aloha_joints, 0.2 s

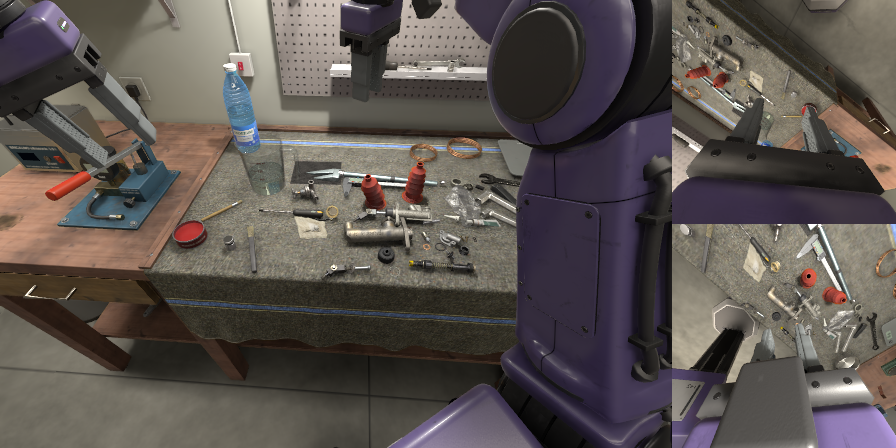R joints 156 0 -13 61 146 112 106, 549 -323 1266, 6 -5 -100, 44 -90 8, 32. L joints 149 15 53 67 11 -105 64, 508 45 1283, 6 -31 -95, 17 94 -29, 55. Torso joints 740. Camera 121 -37 1457, 62 -33 -72, -47 -88 0
[2.599, 0.261, 0.929, 1.176, 0.193, -1.840, 1.117, 0.59, 2.731, -0.005, -0.225, 1.064, 2.554, 1.960, 1.847, 0.34, 0.740]

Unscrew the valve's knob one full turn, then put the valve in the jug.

[2.540, 0.321, 0.977, 1.303, 0.064, -1.531, 0.934, 0.59, 2.663, 0.063, -0.076, 1.046, 2.500, 1.812, 1.803, 0.34, 0.740]
